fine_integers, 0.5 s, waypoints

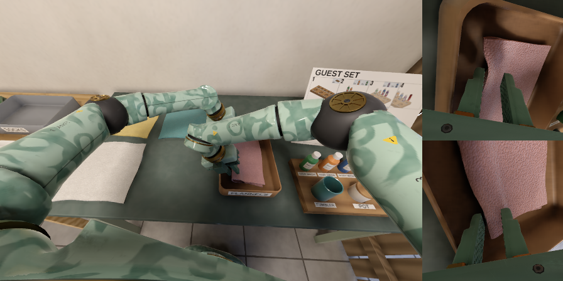R 404 6 864, 9 -49 -87, 17 -85 50, 21. L 578 39 865, 10 -49 -86, 17 -85 50, 21. Base. Head 14 52. Camera 144 19 1355, 60 15 -78, 25 -97 0
40416,609,86405,26058,2513,638,2141,57815,3871,86462,26015,2623,736,2097,0,0,0,2501,9014

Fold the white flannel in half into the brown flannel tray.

40175,2670,90487,27368,2654,442,2953,57440,5985,90457,27316,2775,573,3017,3,-8,0,2503,9014
